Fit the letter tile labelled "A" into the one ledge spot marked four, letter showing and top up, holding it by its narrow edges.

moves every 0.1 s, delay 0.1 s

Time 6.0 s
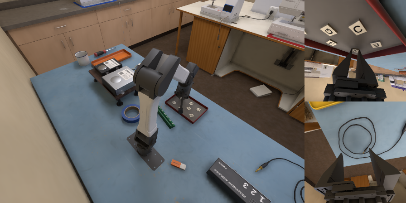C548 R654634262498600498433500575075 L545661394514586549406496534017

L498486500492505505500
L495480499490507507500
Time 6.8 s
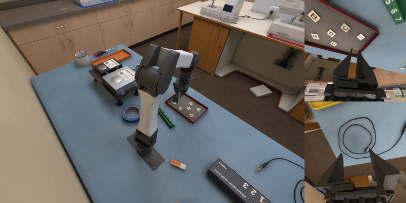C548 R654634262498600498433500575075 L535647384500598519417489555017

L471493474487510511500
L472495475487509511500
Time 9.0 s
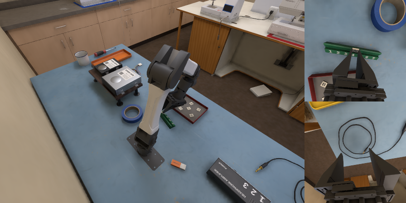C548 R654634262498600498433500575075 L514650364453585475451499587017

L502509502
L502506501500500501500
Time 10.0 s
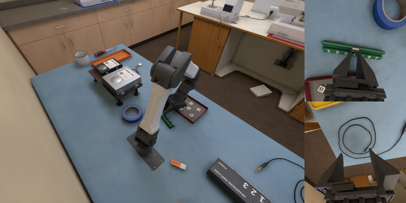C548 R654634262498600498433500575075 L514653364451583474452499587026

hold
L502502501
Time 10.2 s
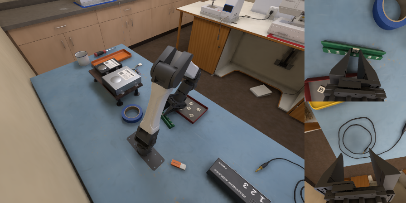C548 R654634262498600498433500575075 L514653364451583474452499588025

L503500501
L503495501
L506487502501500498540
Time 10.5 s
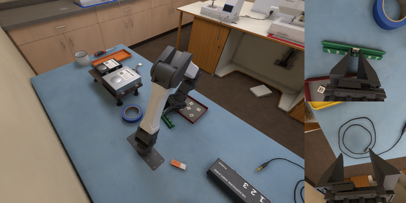C548 R654634262498600498433500575075 L515653364451584475452499588025

L510477505503500494540
L513469507507499489540
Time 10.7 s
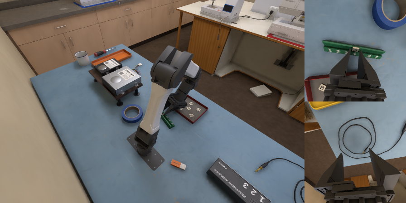C548 R654634262498600498433500575075 L516650365452584475452499588046

L513465507510499485518
L510467505510499485500
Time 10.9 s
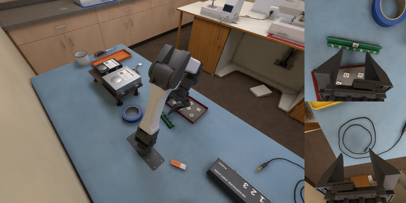C548 R654634262498600498433500575075 L518644367460589479451498587075

L507475503507500489500
L503484502503500493500
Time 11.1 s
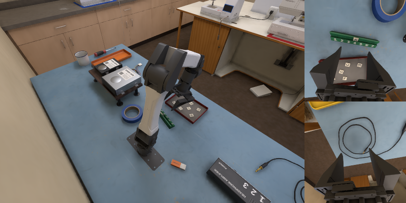C548 R654634262498600498433500575075 L520639367467593485450497587075

L501492501501500497500
L500496500
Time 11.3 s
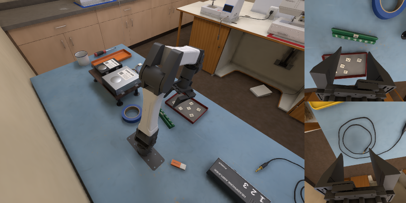C548 R654634262498600498433500575075 L521636368472595487450497587075

hold
hold
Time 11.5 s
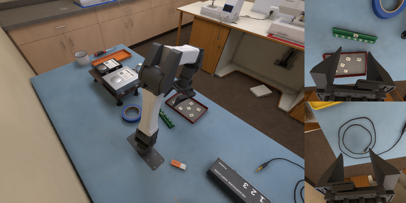C548 R654634262498600498433500575075 L521636368473595487450497587075

hold
hold
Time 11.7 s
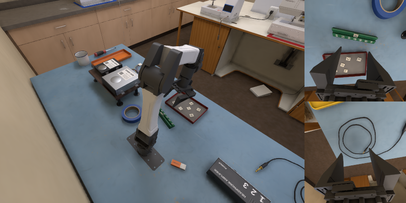C548 R654634262498600498433500575075 L521636368473595487450497587075

hold
hold
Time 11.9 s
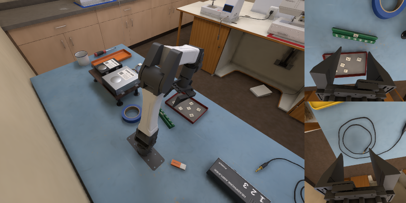C548 R654634262498600498433500575075 L521636368473595487450497587075

hold
hold
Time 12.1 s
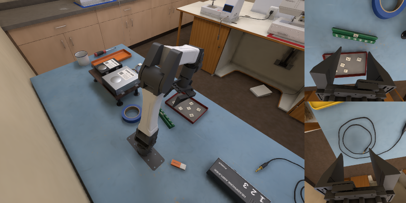C548 R654634262498600498433500575075 L521636368473595487450497587075

done
